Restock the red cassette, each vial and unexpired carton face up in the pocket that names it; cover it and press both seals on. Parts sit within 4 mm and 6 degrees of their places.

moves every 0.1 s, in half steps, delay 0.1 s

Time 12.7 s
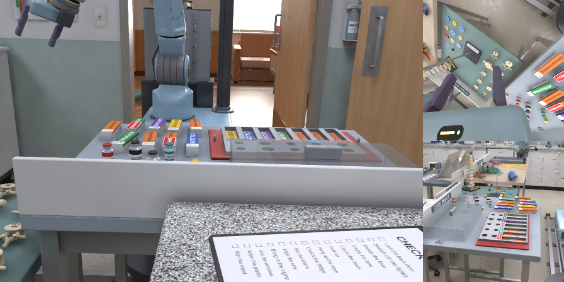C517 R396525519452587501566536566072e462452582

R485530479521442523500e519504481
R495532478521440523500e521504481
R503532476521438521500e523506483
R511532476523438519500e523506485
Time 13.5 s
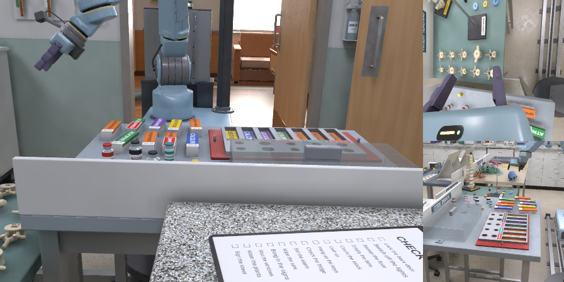C517 R396539510437572473475514596072e471455574

R535520487521438513500e518500499
R538520490522440511500
R540520494520444509500
R542522498518446507500
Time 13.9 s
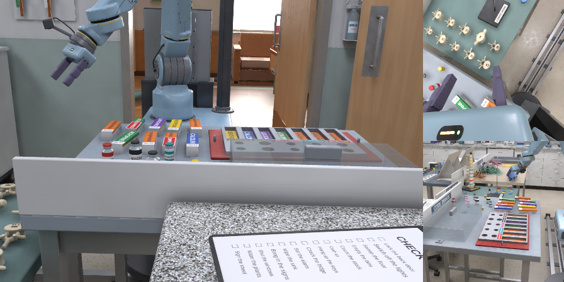C517 R404544507446572457433494574072e475455573

R542522504518450505500
R542522506518454505500e506500504
R540520510514460503500e512502500
R540520510512464500500e510502498
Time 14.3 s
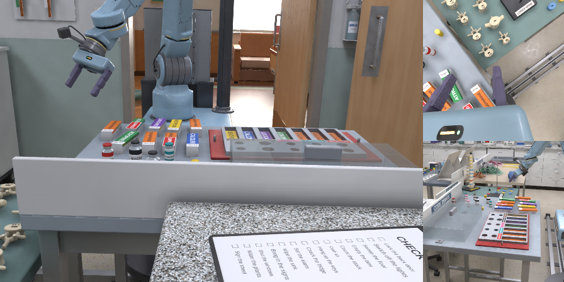C517 R413549507460576449411482542072e478455574

R532518511512468500500e506500500
R524514511510476500500e504500500
R522512509508482500500e504500500
R514506507504488500500e504500500
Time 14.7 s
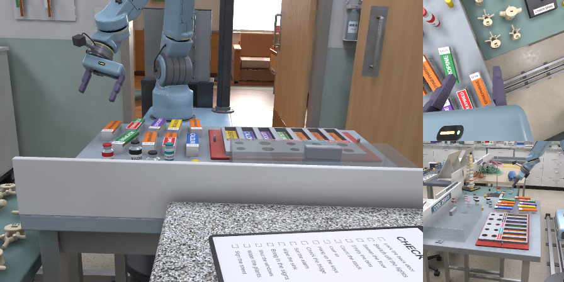C517 R420552509472580447404478518072e480455574

R508504502502492500500
hold
hold
hold
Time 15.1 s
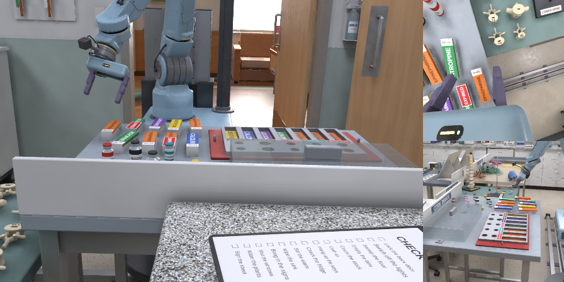C517 R423554510476582448403478511072e480455574

R508504494506502496469
R518510489514502495500
R527514483520504493500
R531518481524504489500
